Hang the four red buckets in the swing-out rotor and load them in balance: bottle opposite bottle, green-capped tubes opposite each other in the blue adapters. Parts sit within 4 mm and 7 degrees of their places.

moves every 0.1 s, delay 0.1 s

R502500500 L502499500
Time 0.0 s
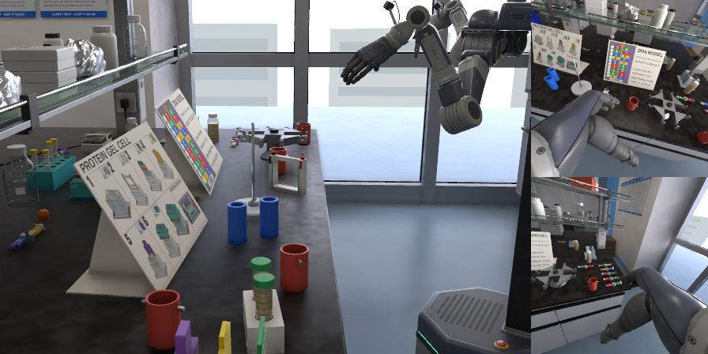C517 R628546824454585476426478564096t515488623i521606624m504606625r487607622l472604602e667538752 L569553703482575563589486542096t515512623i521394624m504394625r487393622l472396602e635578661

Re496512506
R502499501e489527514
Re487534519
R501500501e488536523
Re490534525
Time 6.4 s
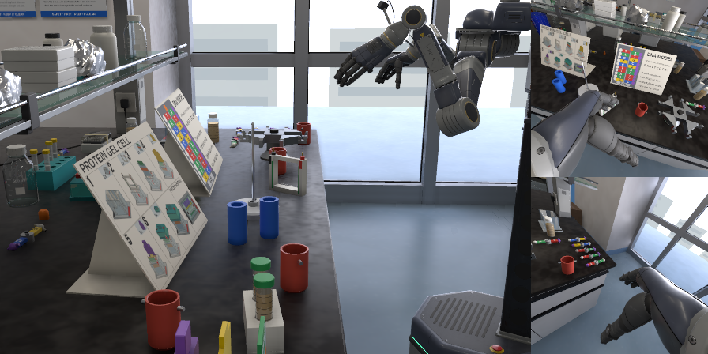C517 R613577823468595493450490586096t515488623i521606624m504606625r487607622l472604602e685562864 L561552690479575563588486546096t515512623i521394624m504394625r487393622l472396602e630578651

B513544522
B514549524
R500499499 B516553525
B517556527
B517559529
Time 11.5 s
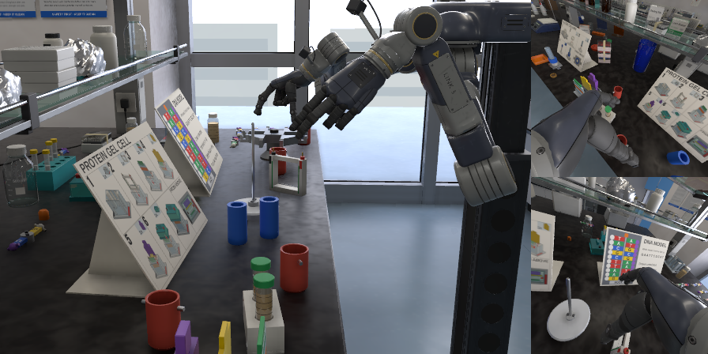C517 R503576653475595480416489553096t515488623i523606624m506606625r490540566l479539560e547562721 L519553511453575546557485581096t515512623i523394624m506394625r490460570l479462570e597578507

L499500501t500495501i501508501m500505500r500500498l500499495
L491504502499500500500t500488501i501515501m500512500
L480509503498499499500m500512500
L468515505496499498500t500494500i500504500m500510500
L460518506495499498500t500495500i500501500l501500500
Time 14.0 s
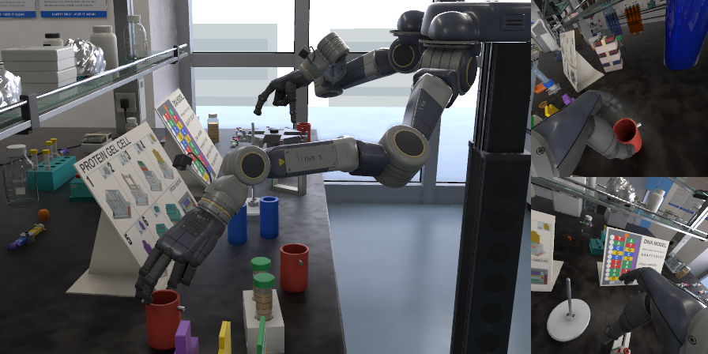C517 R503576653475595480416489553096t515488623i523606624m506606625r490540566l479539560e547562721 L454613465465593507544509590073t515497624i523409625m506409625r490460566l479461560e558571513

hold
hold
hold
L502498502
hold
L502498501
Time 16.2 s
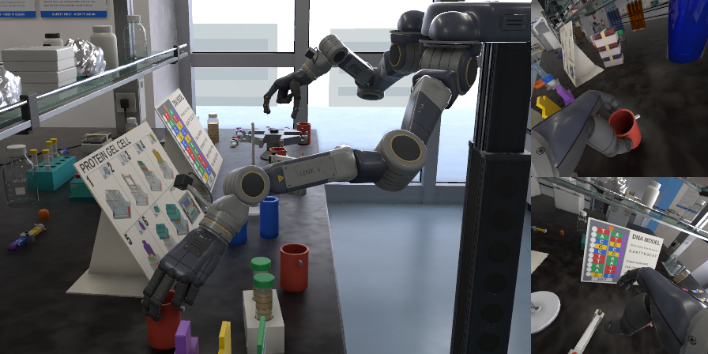C517 R507580685478595477411490544072t515503624i523590625m506590625r490540566l478539560e587568741 L454621465465593506542510590049t515486624i524421625m506423625r490460565l479461558e558573515

R505503530500497500500 L501486501t504455484i498526494m499524492r500500497l501499498
R505503531500497500500e530501499 L502476501500501500500l501500498
R505503531500497500500e528500499 L503463505500504500500r500500497l500500498
R506503531500497500500e525502497 L505454510500506500500i497525494m500523492r500500497l500500498
R506502531500498500500e522502496 L508453519500507500500e512492488
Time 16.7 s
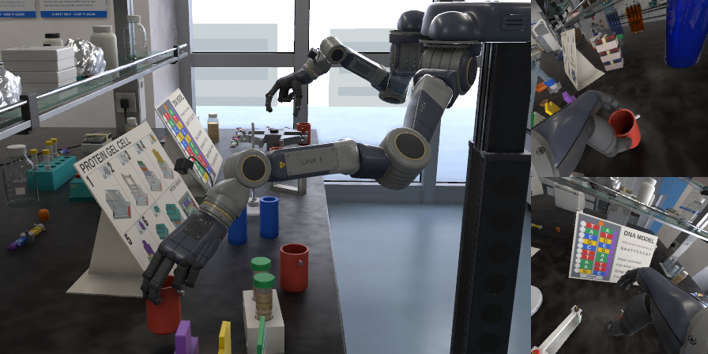C517 R509581701479595476409490539072t515503624i523590625m506590625r490540566l478539560e606570741 L455611466465593507544510589047t515485625i524422626m505424625r490460561l479461555e560571513

R505502531500498500500e518501496 L511456528500508500500r500499497l500499498e514495489
R505503531500497500500e516501496 L513463536500508500500e515501493
R505503531500497500500e514501497 L515471543500508500500e514506496
R505503531500497500500e511500497 L517480547500508500500r499499499l500499499e514509499
R505503531500497500500e509500498 L518486549501508500500e512510501
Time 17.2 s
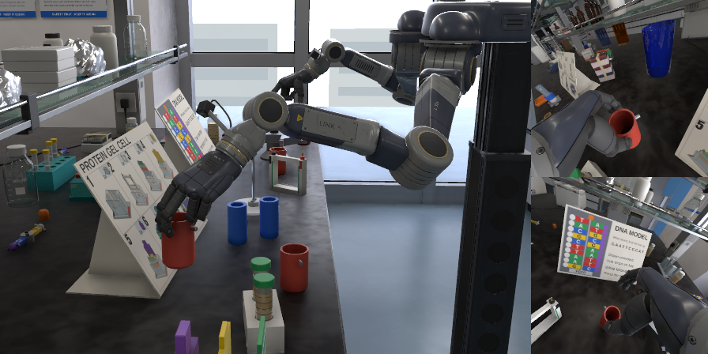C517 R512583718480595475407490534072t515503624i523590625m506590625r490540566l478539560e616571739 L461590483466593511556511582047t515485625i524422625m506424625r491459557l479460552e568571508

R505503530500497501500e507500498 L518492551501507500500e510511503
R505503530500498500500e505499499 L518496552501506499500t505454483r500498499l500499499e508512504
R505502531500498500500e502498500 L519497551501506499500e506512505
R505502531500497500500e501498501 L519498551500507500500e505511506
R505503530500497500500e500498501 L518498551500507500500e503510506
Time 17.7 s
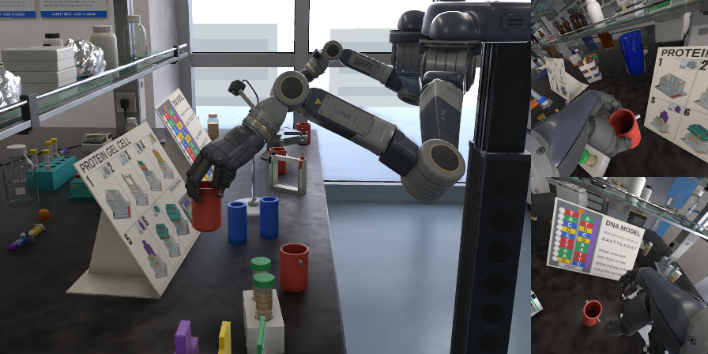C517 R514585735482595473405490529072t515503624i523590625m506590625r490540566l478539560e620571738 L470585511468593515566511574047t515485625i524422625m506424625r490457556l478458551e574577510

R505503529500497500500e498498502 L518498551501506499500e499508506
R505503530500497500500e497497502 L519499551501506499500e496507507
R505503530500497500500e496496503 L518499552501506500500e495507507
R505502530500498500500 L518498551500506500500e491505508
R505502529500498500500 L519498551500507499500e488504508
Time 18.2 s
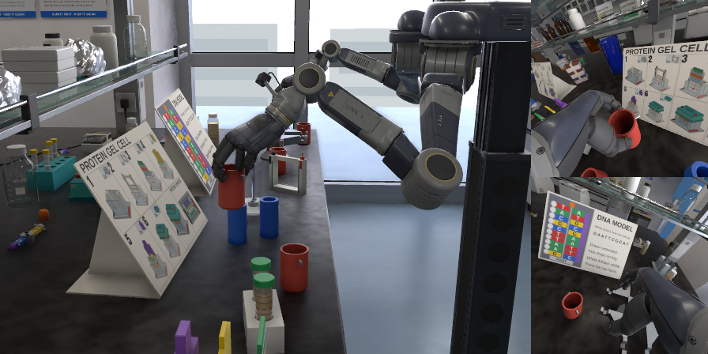C517 R516587752483594472403490523072t515503624i523590625m506590625r490540566l478539560e619569739 L480585539469593519574511566047t515485625i524422625m506424625r490457556l478458551e574582513

R505503529501497500500 L518498551501507500500e485503509
R505503530501497500500 L518498550501506500500e482501510
R505503529500497500500 L519498550500506499500e478499511
R504503528500497501500 L519498550500506500500e475498514
R504504526 L518498549500506500500e472498517
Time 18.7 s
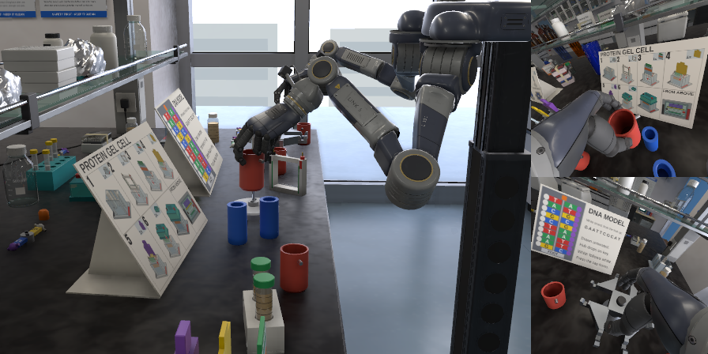C517 R519588769485595471402490518072t515503624i523590625m506590625r490540566l478539560e615566742 L490584568472593523582510557047t515485625i524422625m506424625r490457556l478458551e565584519

R505503524500498500500 L518498548500506500500e470497520
R504502519 L517498546500506500500e471496522
R503503515501498500500 L515498541501505500500e474496523
R503503511 L512498531501504499500e480497519
R502502506 L509499520500503499500e486498514
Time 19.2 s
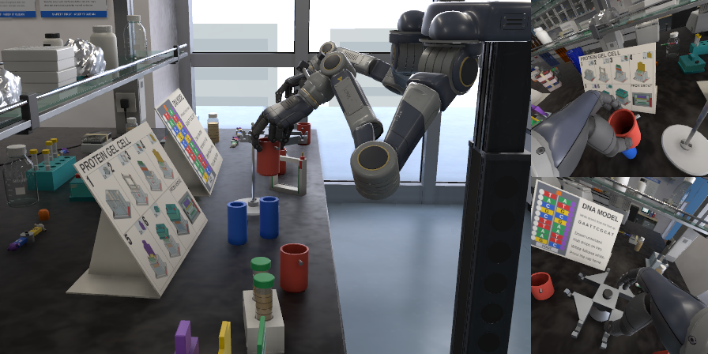C517 R520591782486594470401489514072t515503624i523590625m506590625r490540566l478539560e608562744 L499583594474593525587511548047t515485625i524422625m506424625r490457556l478458551e550582530

R502500502 L505499509e493499507
R501499500500500500500 Le498500501
R501499499
hold
hold
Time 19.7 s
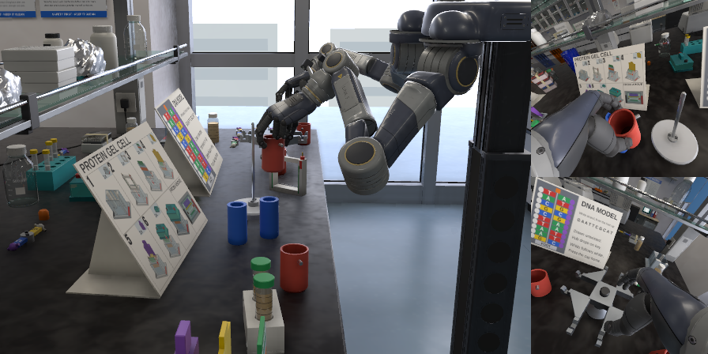C517 R520592784486594470401490513072t515503624i523590625m506590625r490540566l478539560e607561745 L501583600476594526588510546047t515485625i524422625m506424625r490457556l478458551e546581534

hold
R501499498 L501499498
L501499497
hold
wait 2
B499497500
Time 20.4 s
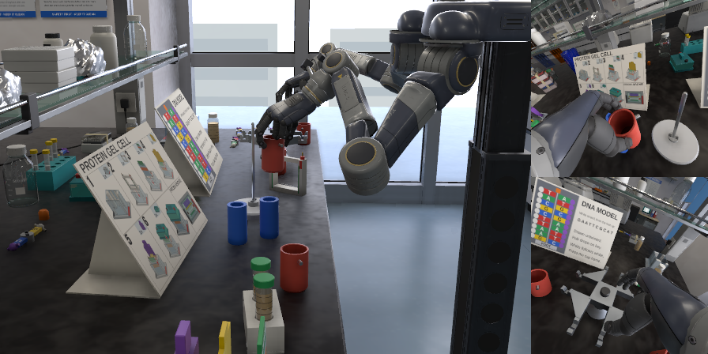C517 R520592783486594470401490513072t515503624i523590625m506590625r490540566l478539560e607562745 L501583599476594526588510546047t515485625i524422625m506424625r490457556l478458551e546581534

B497488500
R502499500 B494476500
L502498503500500501500 B492465500
R503502505 B490456500
B488449500
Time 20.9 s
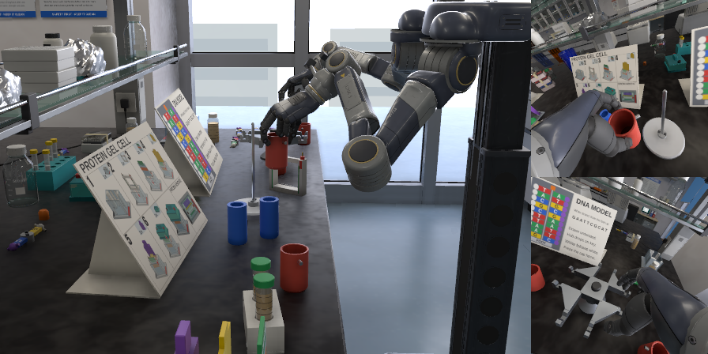C517 R524591794486595471401490513072t515503624i523590625m506590625r490540566l478539560e610562754 L504583610475593527588510546047t515485625i524422625m506424625r490457556l478458551e549581543

B487446500
B487447500
B488451500
B490457501
B492466501
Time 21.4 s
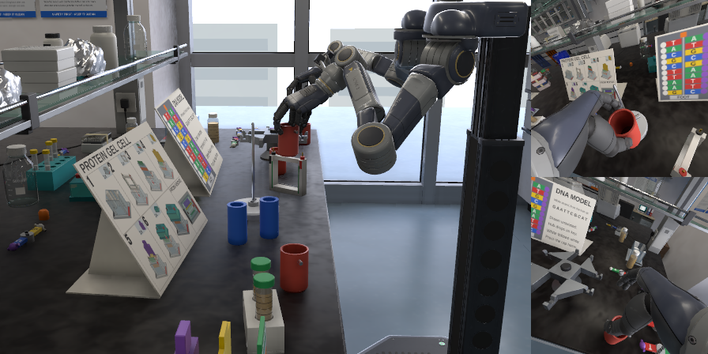C517 R532592824486594470401489513072t515503624i523590625m506590625r490540566l478539560e618562782 L513583640475593526588511546047t515485625i524422625m506424625r490457556l478458551e558582571

B494477500
B497489500
hold
hold
hold
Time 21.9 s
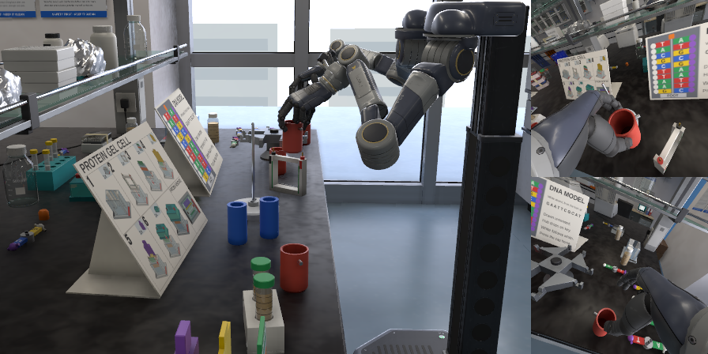C517 R534592831486594470401490513072t515503624i523590625m506590625r490540566l478539560e621562793 L515583647475593526588510546047t515485625i524422625m506424625r490457556l478458551e562582581

hold
hold
hold
hold
hold
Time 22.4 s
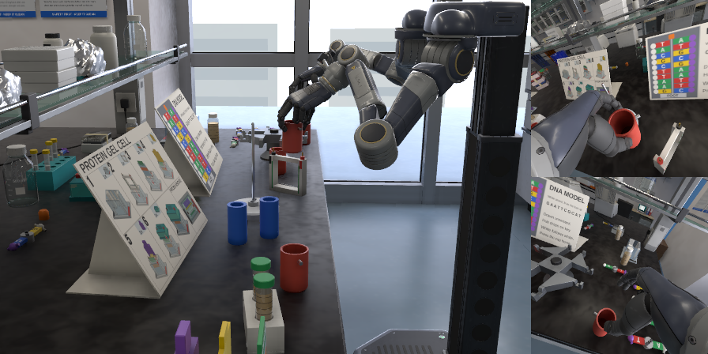C517 R534592832486594470401490513072t515503624i523590625m506590625r490540566l478539560e621562793 L515583648475593526588511546047t515485625i524422625m506424625r490457556l478458551e561581582

hold
R501500499 L502495507500502500500
R501502500 L503491518500504500500
R501504500 L504492530500505500500
R501505499 L506494540500506500500e476490528
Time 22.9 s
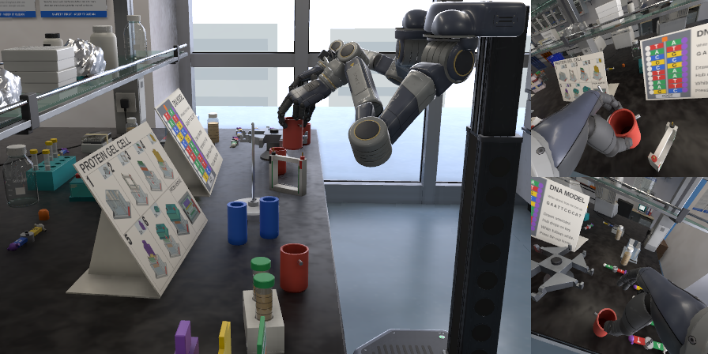C517 R534592832486594470401490513072t515503624i523590625m506590625r490540566l478539560e621562793 L516581653477593527590510542047t515485625i524422625m506424625r490457556l478458551e558580584

R501505499 L507495546500507501500e477489533
R502505499 L507497548500508501500e480490536
R502506498 L507498549501508500500e483491537
R502507498 L507498550501508500500e486491538
R501507499501500501500 L507498550500508500500e489490538
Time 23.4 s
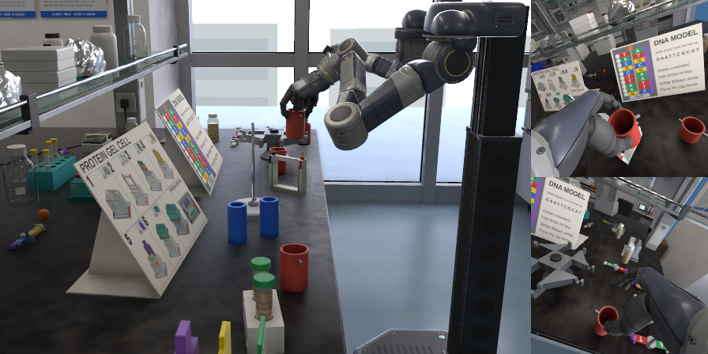C517 R534596831486594470401490513072t515503624i523590625m506590625r490540566l478539560e621564792 L519580680480593530595511529047t515485625i524422625m506424625r490457556l478458551e546575603

R501509499 L507498549500508500500e492490538
R501510499 L507498549501508500500e495491537
R502510499 L507499549501507500500e497490536
R501510499 L507499549501507501500e499489536
R501511499 L507499550501508501500t506454483m500522493e501489536
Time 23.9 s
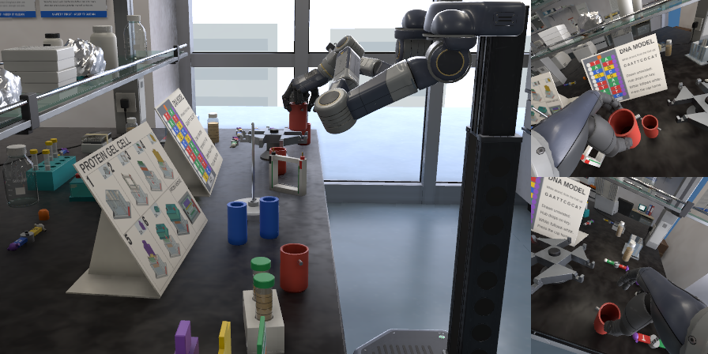C517 R534602832485595471401489513072t515503624i523590625m506590625r490540566l478539560e621566791 L522580709485594532598510515047t515485625i524422625m506424625r490457556l478458551e542569625

R501510499 L507498550501508500500e503488536
R502509499501501501500 L506498549500508500500e505488535
R502508498 L507499549500508501500e508488535
R502508498 L507499549501508501500e510488534
R501507499 L506500549501508500500e512488533
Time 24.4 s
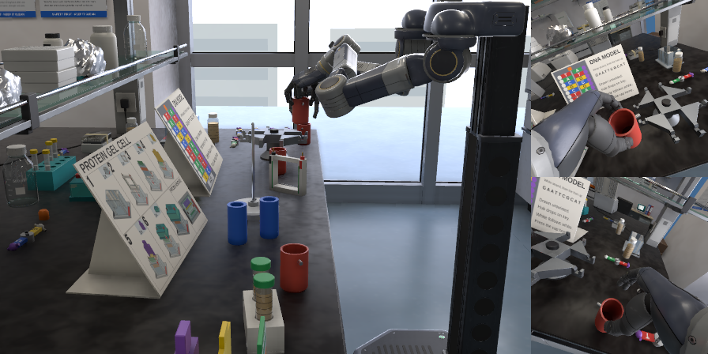C517 R534608832484595472402488514072t515503624i523590625m506590625r490540566l478539560e621569790 L526580738490594534599510500047t517485625i524422625m507424625r490457556l478458551e544562645

R501506499 L506503548501508500500e514488533
R501505499 L506506548501508501500e517489532
R501505499 L506510547501509501500e520491531
R501504498 L505515540501509501500e520496527
R501503498 L504520531501508501500t503454483m499522493e517499520
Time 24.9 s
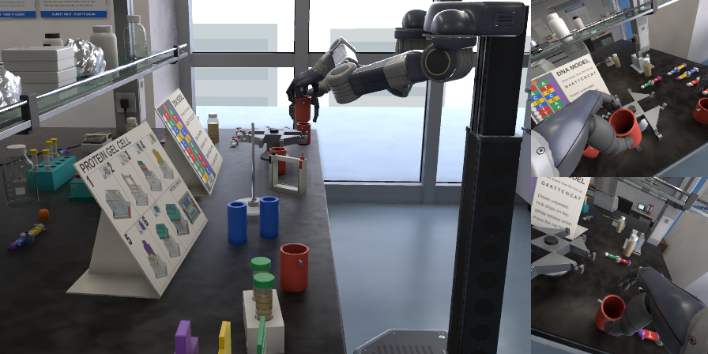C517 R534612832484595472402488514072t515503624i523590625m506590625r490540566l478539560e621571789 L529584765496594535598510484047t517485625i524422625m507424625r490457556l478458551e553556663

R501502498 L502520518501506500500
R501501499 L500516507501504500500
L499509500
hold
hold
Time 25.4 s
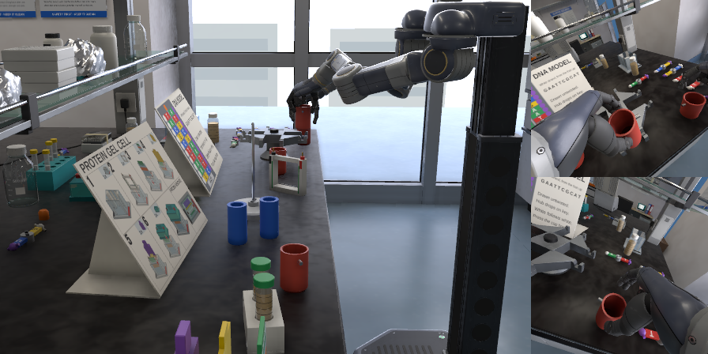C517 R534613832484595472402488514072t515503624i523590625m506590625r490540566l478539560e620571789 L530593773499593536597510476047t516485625i524422625m506424625r490457556l478458551e558557669

hold
R502503499500501500500t500504500i500496500m501496500 L501503499500501500500
R502509498t500505500i500495500m501495500 L501507499499501499500
R501512498t500505500m500495500 L501509498
R500512499t500505500i500495500m500495500 L501510498
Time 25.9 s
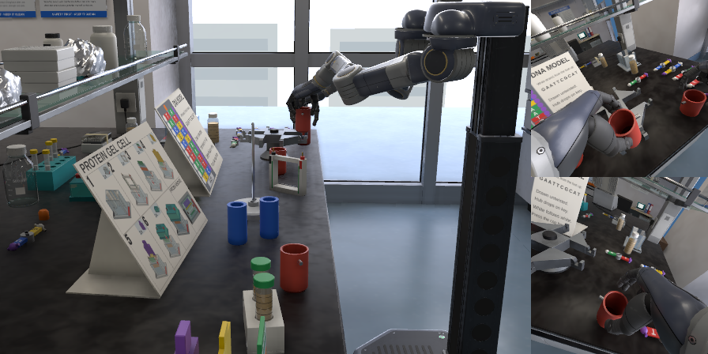C517 R535616832484595472402488514065t515507624i523586625m507587625r490540566l478539560e620572788 L530595773500594535596509475047t516485625i524422625m506424625r490457556l478458551e559558669

R501510499t500504500i500495500m500495500 L501514498
R501507498t500504500i500495500m500495500 L501517499
Rt500504500i500495500m500495500 L502522499
Rt500504500i500495500m500495500 L501526498
R502499499t500499500i500499500m500495500 L501527498
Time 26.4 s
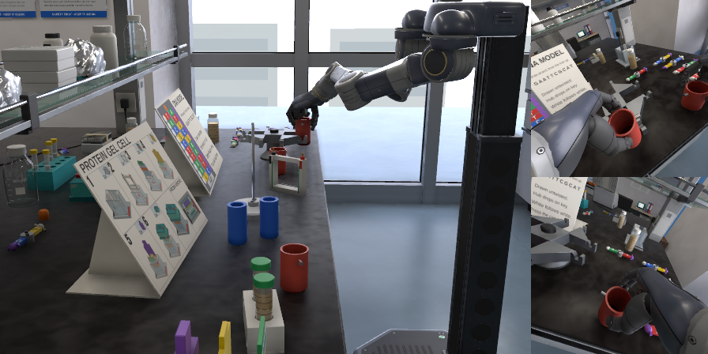C517 R534621832484595472402488514053t515512624i523580625m506580625r490540566l478539560e619574787 L530606773500594535596509475047t516485625i524422625m506424625r490457556l478458551e560562669

Rt500508499i500496499m500496499 L501523498
Rt501527495i499488498m499489497r500500498l501500498 L501517498
Rt503543488i499480496m499482494r500500497 L501511499t502465490i498519496m499517495
R501497499t504545486i498478496m499479493r500500497l501500497 L501506499t501487498i499507499m500506499
R501496499t504545484i498476494m500477492r500500497 L501504498t500501500i500499500m500499500
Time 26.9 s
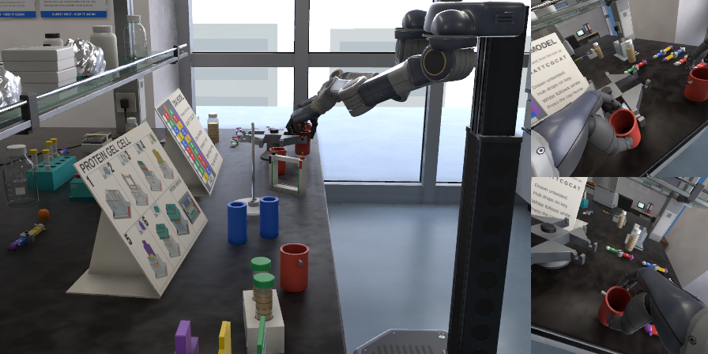C517 R535621832484595472402488514048t515515624i524578625m506578625r490540564l479539558e619574787 L530617773500594535596509475048t516485625i523422625m506424625r490457556l478458551e563566669

R500496498t504545484m500476492r500500497l501500497 Lt499502500i500498500m501498500
Rr500500497 Lt499502500i500497500m500497500
Ri497476494r500500497l500500498 L502497498t500503500i500496500m500496500
Rm500477492r500501497l500500498 L501496498t500510499i500490500m500489500r500502504l500502504
Lt499507500i500492500m500492500r500501503l500501503
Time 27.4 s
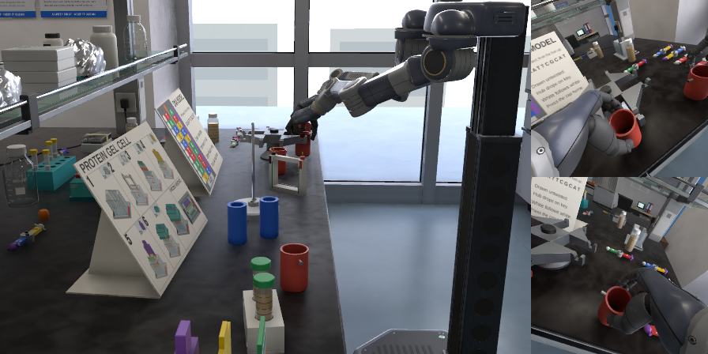C517 R535620832484595472402488514048t515515624i524577625m506577625r490540560l479539554e619574787 L530617773500594535596509475057t516490625i523417626m506419626r490457556l478458551e564567669

R501498499r500501498l500501498 Lt499503500i500497500m500496500r500502507l501502506
Lt499498500i500502500r500500504l500500503
Lr500500504l500500503
Rr499501499l500501499 Lr500500502l500500502
Lr500500502
L502499498
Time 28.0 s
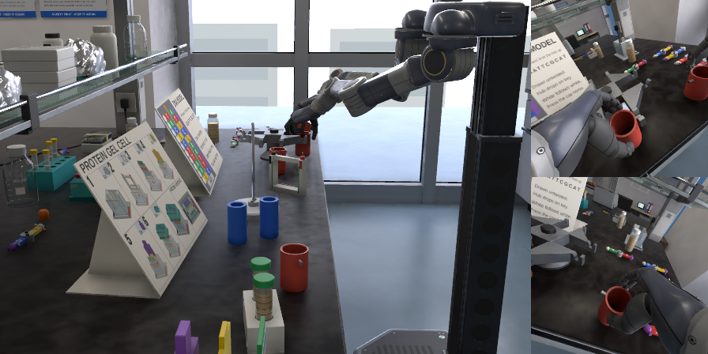C517 R535620832484595472402488514048t515515624i524577625m506577625r490541557l478541552e619574787 L530617773500594535596509475065t515494624i523413626m506413626r490459564l478460558e563567669

Rr500502499l500501499 Lr500501501l501500501
Lr500501501
L501498498l500501501
Lr500500501l500501501
hold
R501496499 L502494498e498494502
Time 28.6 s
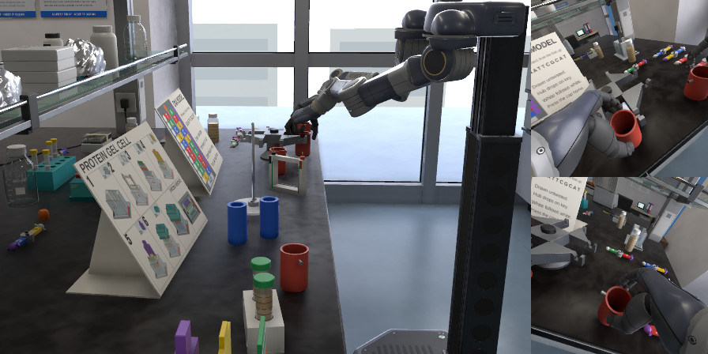C517 R535620832484595472402488514048t515515624i524577625m506577625r490543556l478542551e619574787 L530617773500594535596509475065t515493624i523413626m506413626r490460566l478461559e563567669

R501493499 L502484498
R501489498501501500500 L501473494500499500500t500504500i500496500m500496500
R502486498500503500500 L500464488500498500500
R502484498500504500500 L499463476500497500500
R501482497500506501500e509496502 L499469462500496500500
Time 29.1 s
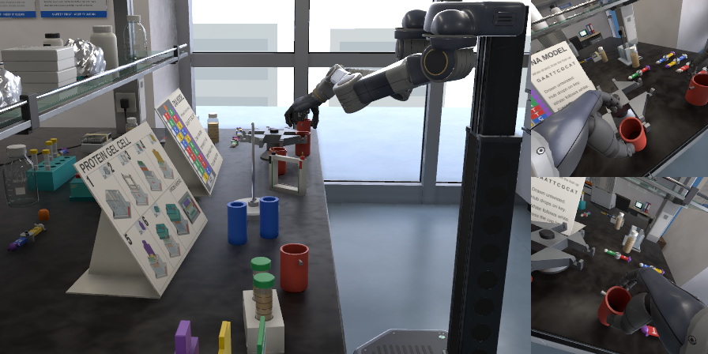C517 R535616832484595472402488517048t515515624i524577625m506577625r490543556l478542551e621574787 L530604769499594535597509477072t515496624i523410626m506410626r490460566l479461560e559564666

R500480496500507501500 L498478452500496500500
R500478494500507500500 L497486447500497500500e479510461
R499478493500508500500 L497491445499497500500e483510459
R499479493500509500500 L497495445499497500500e488513459
R499480491500508500500 L498498446499497500500e492514458
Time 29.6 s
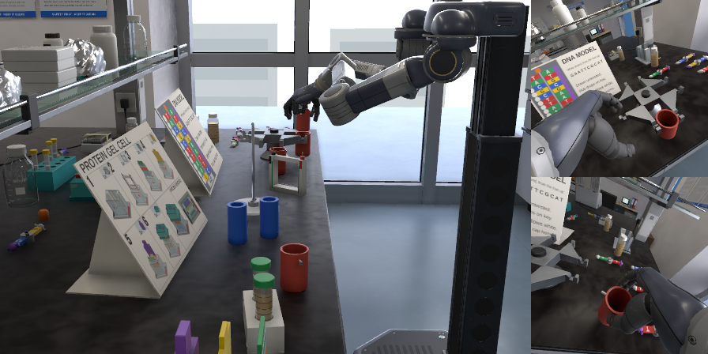C517 R534605830480595475406488531048t515515624i524577625m506577625r490543556l478542551e627572787 L528594742496593535598510484073t515497624i523409626m506409626r490460566l479461560e547568646

R498482490500508500500 L498500445499497500500e496515457
R497483489500509500500 L497500445500497500500e499514456
R497484488500508501500 L497501445500497499500e502514456
R496485486500508501500 L497501445499497499500e506513456
R496486485500509500500 L497501445499497500500e510512456
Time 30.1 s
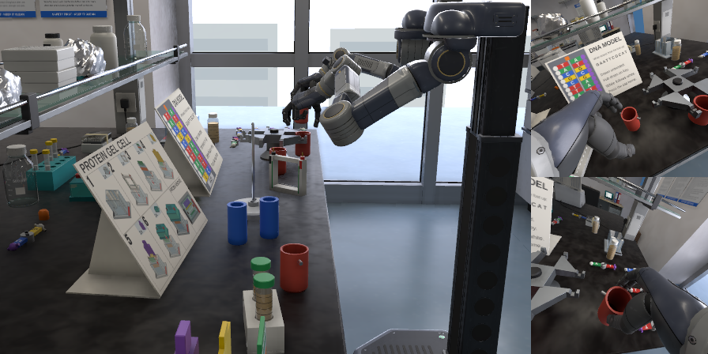C517 R532596825475595479412487546048t515515624i524577625m506577625r490543556l478542551e633571787 L525594712494593535599510490073t515497624i523409626m506409626r490460566l479461560e546577621

R496487485500508500500 L497500446499497500500e513511456
R495488484500508500500 L498500445499497500500e517511455
R494489483500508500500 L497500445500497500500e522510454
R494490482500508500500 L497500446500497500500e526509455
R494492481500509500500 L497500446499497500500e530507457
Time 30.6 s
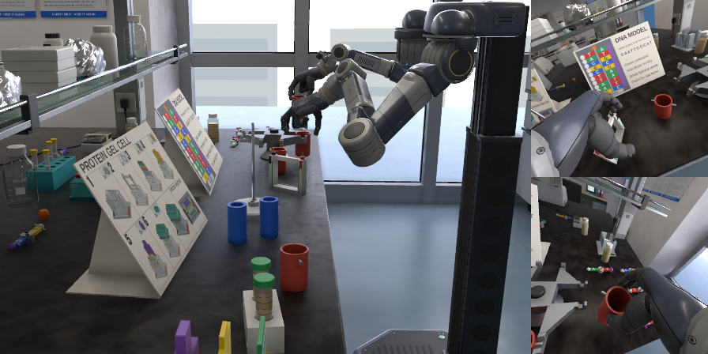C517 R528590816473595483420488559048t515515624i524577625m506577625r490543556l478542551e635570787 L523594683491593535599511496073t515497624i523409626m506409626r490460566l479461560e555583595

R494492480500509500500 L497500446499497500500e534506459
R494493479500508500500t505546483 L497500446500497500500e539504461
R493495478500508500500 L498500446500497500500e542502463
R492496477500508500500 L498500445499497500500e544500467
R492496477500508500500 L497500445500497500500e547499473
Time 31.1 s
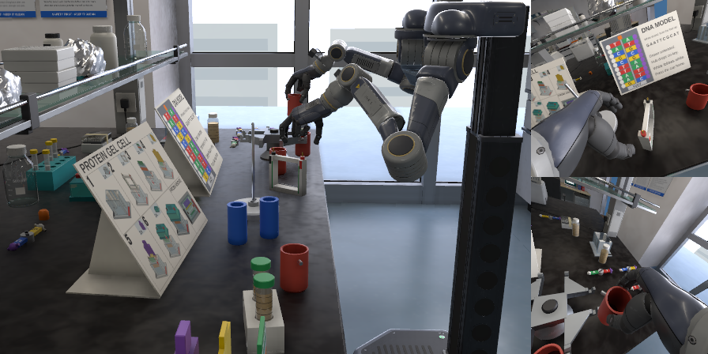C517 R524588805470595488431488571048t515515624i524577625m506577625r490543556l478542551e633569788 L521594653489594534599511502073t515497624i523409626m506409626r490460566l479461560e576586572

R492496477500509500500 L496500446500497500500e546497476
R492497476500509500500 L497500446500497500500e544493481
R491498475500508500500 L497500445500497500500
R491499476500508500500 L497499445500497500500
R492499476500508500500 L497500446500496500500
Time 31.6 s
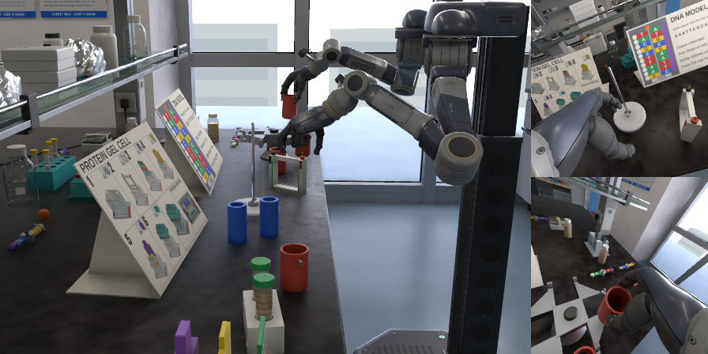C517 R519587793468595493444488582048t515515624i524577625m506577625r490543556l478542551e624570789 L519594623487594533599511507073t515497624i523409626m506409626r490460566l479461560e602584560

R492498476500508500500 L497500446499496500500e530491493
R492499476500508500500 L497500446499497500500e525489493
R491499476500508500500 L497499446500497500500e521490495
R491499476500508500500 L497499446500497500500e517492497
R492499477500508500500 L497500446500497500500e513492497
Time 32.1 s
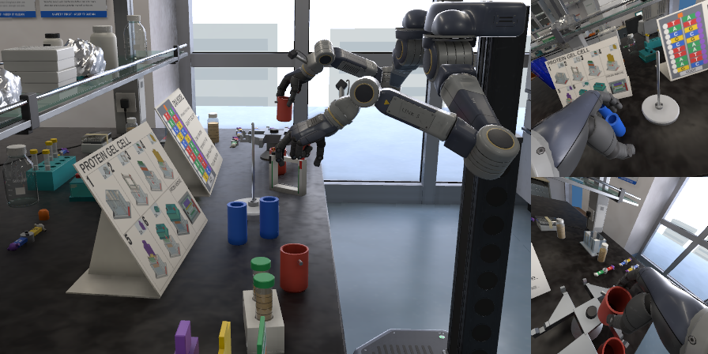C517 R513587780467594498457488590047t515515624i524577625m506577625r490543556l478542551e609571789 L516594593485594532598511513073t515497624i523409626m506409626r490460566l479461560e618580556

R492500477500508500500 L497500447500497500500e509493496
R492500476500508500500 L497499446500497501500e505493496
R491500476500508500500 L497499447500497501500e502493496
R491501477500508500500 L498500447499496500500e498492495
R492501478500508499500 L498501447499496500500e495492494
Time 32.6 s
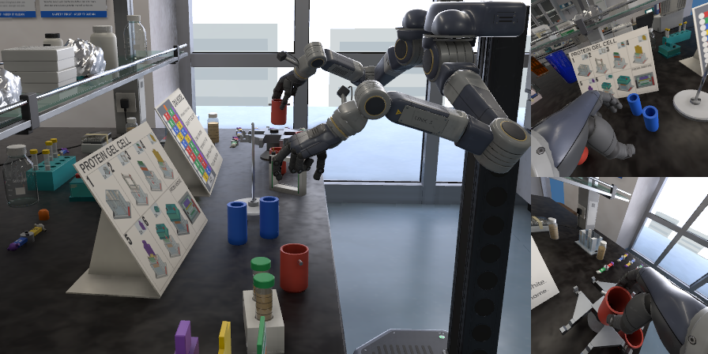C517 R508587767467594503472487595047t515515624i524577625m506577625r490543556l478542551e592570786 L514594563483594531597512519073t515497624i523409626m506409626r490460566l479461560e623576555

R492501478500508499500 L497501447500497500500e492492494
R493502478500508500500 L497502448500497500500e489492494
R493503480500508500500e475497486 L497505448499496501500e488493494
R494504483500507500500e477486492 L497510449499496501500e486494495
R495504486500506500500e479472499 L498515450499496500500e483496496
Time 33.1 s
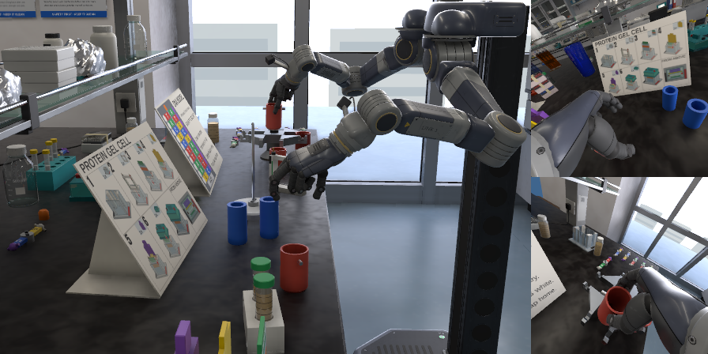C517 R503589755469595508487488598047t515515624i524577625m506577625r490543556l478542551e576569778 L512597533481594530596512525073t515497624i523409626m506409626r490460566l479461560e618571551

R497503490499505500500e483472501 L499522457499496500500e483500499
R498503493499505500500e488482498 L499530468499496500500e485505502
R499504496500504500500e491492496 L500530480500496501500e489507503
R500504498500502500500e495497497 L501524491
R501503500e497498498 L501515497499499500500
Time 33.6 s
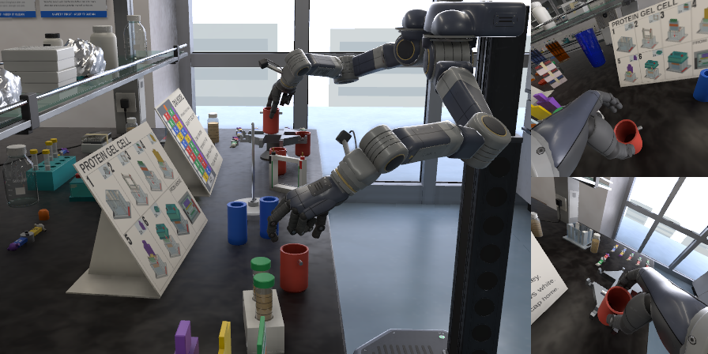C517 R501592750470595511496487599047t515515624i524577625m506577625r490543556l478542551e567559777 L511611515479593528594512531073t515497624i523409626m506409626r490460566l479461560e610572551

hold
L501500501
hold
R502499500500501500500
hold
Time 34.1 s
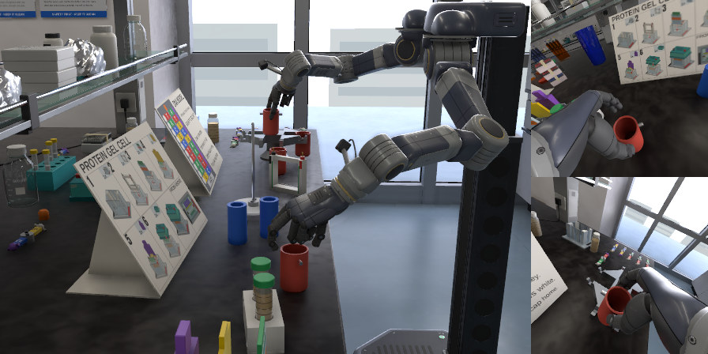C517 R501592750470595511497488599047t515515624i524577625m506577625r490543556l478542551e567558776 L511613514479594528594512532073t515497624i523409626m506409626r490460566l479461560e609573552

R501499501
hold
hold
R501499502 L501498503
R501499503 L501498504
hold
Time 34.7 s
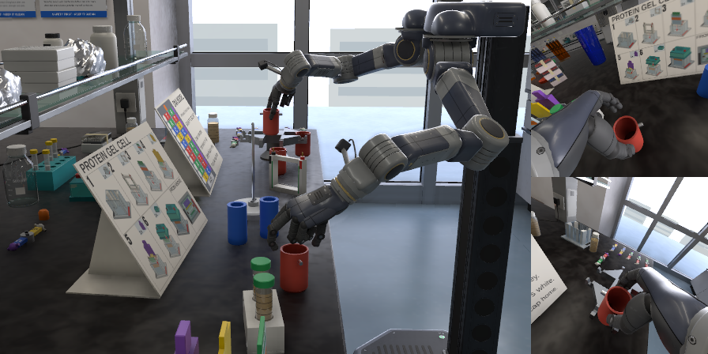C517 R501592750470595511497488599047t515515624i524577625m506577625r490543556l478542551e567558776 L510613515479594528594512532073t515497624i523409626m506409626r490460566l479461560e609573552

L501499501
hold
Lt500498500i500501500m500501500
R502503500499499500500 L501502501t500494500i500504500m500505500
R502508500498499499500 L501507501
R502511501498500499500 L501511501t500495500i500504500m500505500
R501511502 L501513501t500495500i500504500m500505500
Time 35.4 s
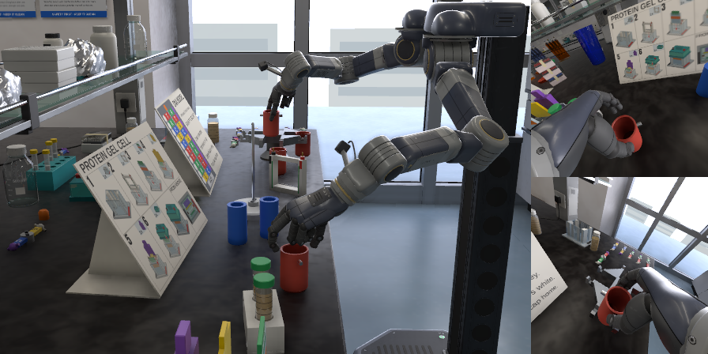C517 R501594750470595509496489599047t515515624i524577625m506577625r490543556l478542551e568560777 L510615515479594528594512532065t515493624i523412626m506413626r490460566l479461560e609574552

R501513501 L501512501i500504500m500505500
R501516501 L501508501t500496500i500504500m500505500
R501522501e503508499 L501504501t500496500i500504500m500506500
R502527501e503509498 Lt500501500i500505500m500506500
R502527501t505545483i496475494m500477493 Lt500501500i500505500m500501500
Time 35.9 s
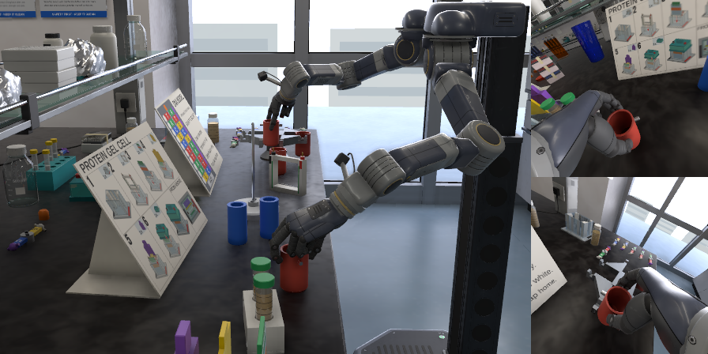C517 R501604751471595509497490599047t515515624i524577625m506577625r490543556l478542551e569564776 L510621515479594528594512532053t515488624i523418626m506420626r490460566l479461560e608577554

R501524500 Li500505500m500500499
R501519500 Lt500498500i500501500m500502499
R501514500t504542487i498477495m500480494 L502499500t501479497i499509498m500511497r500500498l500500499
R502509501t501520497i499490499m500491498 L502498500t503463492i499517497m500519495r500500497l501500497
R502504501t500499500i500501500m500500501 L502496500t504454485i498522494m499523492
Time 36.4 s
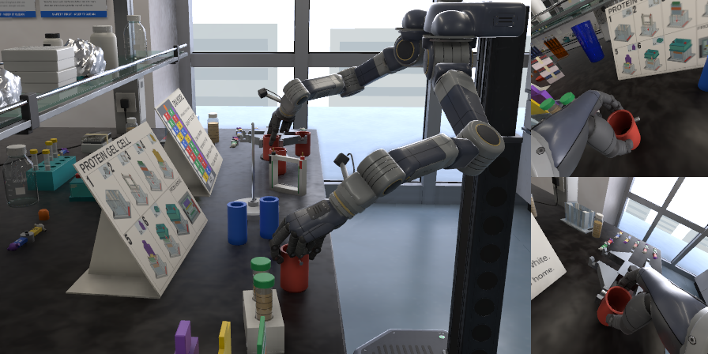C517 R501616751471595509497490599048t516515624i523578625m506578625r490543556l478542551e571570774 L510621515479594528594512532050t515488624i523422626m506422625r490460566l478461559e608577554

R501501501t500498500i500502500m500502500 L501489501r500500497l501499497
Rt500498500i500503500m500503500 L501479501t504454484i498523494m499524492r500500497l501499497
R501498501t500497499i500503500m500504499 L501466501
R501497501t500491499i500509500m500509499r500499502l500499501 L501454501r500500497l500500498e505480490
R501495501t500493500r500498506l501498505 L501447502e504475488
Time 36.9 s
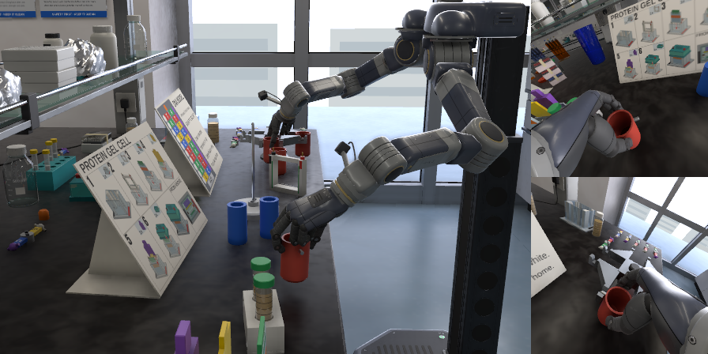C517 R501617751471595509497490599055t516511624i523581625m506581626r490543556l478542551e572570774 L510613515479594528594512532047t515486624i524424625m505423625r490460561l479460555e610574552

R501493501t500497500i500504500m500504500r500499504l500498504 L501445502r500499497l500500498e502475489
R501490501i501499500r500497504l501498504 L502445504e502475490
R502488501t499499500i501501500m500502500r500498504l501499504 L504445508500500500500e503475491
R502486501500499500500t499497500i500503500m500503500 L507447515r499499498l500499499e506478493
R502484502500498500500i500503500l500500503 L509449521e510480495
